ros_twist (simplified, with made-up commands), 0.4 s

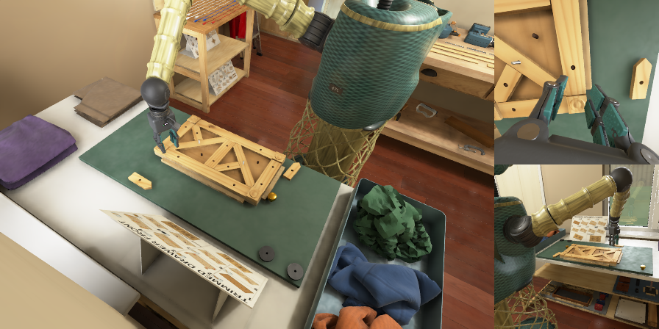R 791 -336 105, -1 0 -100, 99 -15 -1, 42. Base. Camera 1118 339 825, -50 -41 -76, -69 72 7

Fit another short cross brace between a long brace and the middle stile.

twist: {linear: {x: 0.234, y: 0.023, z: -0.001}, angular: {x: -0.01, y: -0.01, z: 0.56}}
gripper: {position: 0.042}
cmd_vel: {linear: {x: 0.000, y: 0.000}, angular: {z: 0.000}}
